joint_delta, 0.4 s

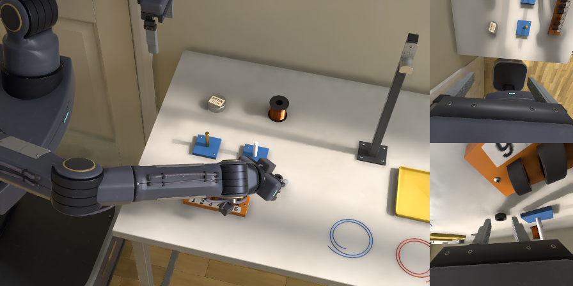R joints 10 77 41 48 -28 40 -52, 730 -2 25, 35 61 -71, -87 50 1, 42. L joints -19 14 4 89 -19 85 26, 420 150 282, 0 0 -100, 0 -100 0, 110. Torso joints 464. Camera 781 -871 1268, -14 59 -79, 97 24 1

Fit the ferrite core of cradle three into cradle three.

R495515499484500499494500
